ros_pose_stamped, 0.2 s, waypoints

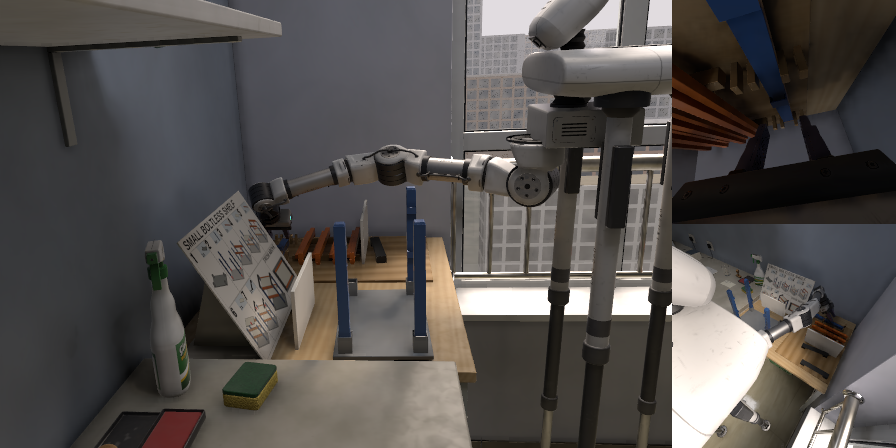R 930 -232 75, 0 -71 -71, 100 0 0, 42. Base. Camera 552 1347 579, 12 -95 -28, -99 -11 -5
pose: {position: {x: 0.9302, y: -0.2322, z: 0.0746}, orientation: {x: 0.652, y: 0.654, z: -0.270, w: 0.273}}
gripper: {position: 0.0418}
base: {forward: 0.0000, left: 0.0000, turn_left: 0.000}

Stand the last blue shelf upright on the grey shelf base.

pose: {position: {x: 0.9306, y: -0.2316, z: 0.0616}, orientation: {x: 0.650, y: 0.656, z: -0.272, w: 0.272}}
base: {forward: -0.0001, left: 0.0004, turn_left: 0.000}
